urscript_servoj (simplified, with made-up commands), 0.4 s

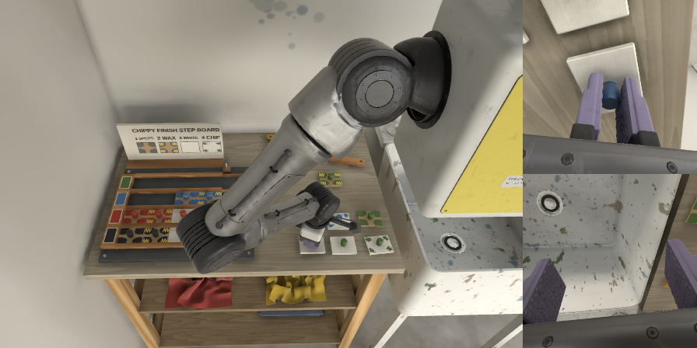R joints -18 23 -20 140 23 -109 22, 221 -185 1028, -2 13 -99, -24 96 13, 94. L joints -18 43 -45 115 14 -71 119, 155 237 853, 0 0 -100, -91 42 0, 16. Torso joints 581. Base. Camera -408 394 1743, 67 -2 -74, -2 -100 0
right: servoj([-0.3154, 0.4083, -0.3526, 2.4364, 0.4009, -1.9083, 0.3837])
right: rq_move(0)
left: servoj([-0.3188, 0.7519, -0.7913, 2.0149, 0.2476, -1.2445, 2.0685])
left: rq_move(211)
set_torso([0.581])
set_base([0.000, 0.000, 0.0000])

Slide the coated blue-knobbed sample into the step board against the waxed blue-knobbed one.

right: servoj([-0.3148, 0.4079, -0.3529, 2.4369, 0.4008, -1.9093, 0.3841])
left: servoj([-0.2951, 0.8541, -0.7397, 2.1135, 0.3577, -1.2899, 2.0608])
left: rq_move(254)
set_base([0.000, 0.000, 0.0002])
